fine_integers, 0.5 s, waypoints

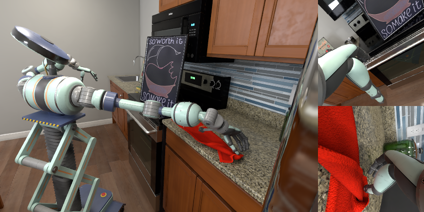R 98 -1017 944, -31 -55 -78, 86 -50 1, 31, tips 15 24 125, 21 70 125, 4 70 126, -12 71 122. L 457 108 1116, 13 -11 -99, -76 63 -17, 96, tips 15 12 123, 21 -106 124, 4 -106 125, -13 -107 122. Camera -691 -866 1388, 90 29 -32, 32 -95 3
9757,-101663,94400,23191,13283,-8149,3095,1498,2379,12450,2095,6973,12543,390,6975,12559,-1233,7059,12172,45651,10812,111608,-12991,27699,-2377,9600,1502,1196,12309,2111,-10564,12424,398,-10618,12530,-1256,-10691,12153

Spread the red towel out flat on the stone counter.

9853,-101616,93305,23185,13307,-8154,3148,1539,2298,12402,2092,6968,12544,392,6969,12562,-1257,7108,12161,45731,10838,111525,-12994,27699,-2375,9600,1502,1196,12310,2112,-10564,12424,398,-10617,12530,-1257,-10692,12154
